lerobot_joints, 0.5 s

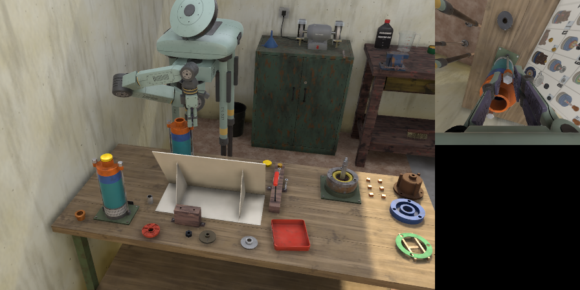R joints 61 106 -47 137 -46 104 -25, 447 58 287, 0 0 -100, 92 39 0, 25. Torso joints 618. Base. Camera 1956 509 1142, -83 -18 -53, -21 98 0
{"j1.pos": 61.4, "j2.pos": 106.4, "j3.pos": -46.5, "j4.pos": 136.9, "j5.pos": -45.6, "j6.pos": 103.9, "j7.pos": -24.9, "grip.pos": 21, "t1.pos": 617.7, "forward.pos": 0.0, "left.pos": 0.0, "turn_left.pos": 0.0}

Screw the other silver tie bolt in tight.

{"j1.pos": 61.2, "j2.pos": 105.8, "j3.pos": -46.1, "j4.pos": 137.2, "j5.pos": -45.5, "j6.pos": 104.7, "j7.pos": -84.2, "grip.pos": 21, "t1.pos": 617.6, "forward.pos": 0.0, "left.pos": 0.0, "turn_left.pos": 0.0}
